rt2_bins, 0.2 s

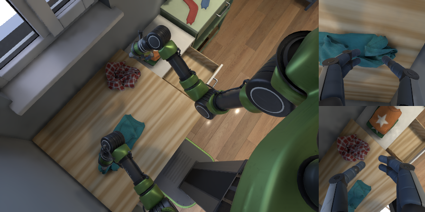R 571 -262 1052, 19 -17 -97, -68 -73 0, 30, tips 0 -24 146, 12 23 147, -12 23 147. L 390 210 876, 0 1 -100, -7 100 1, 49, tips 0 32 145, 12 -34 146, -12 -34 146. Base. Camera 210 106 1918, 15 -24 -96, -79 -61 3

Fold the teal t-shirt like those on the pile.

0 128 128 128 128 128 128 195 128 128 128 128 128 128 128 128 128 126 116 124 128 128 128 161 128 128 128 128 128 128 128 129 128 128 128 128
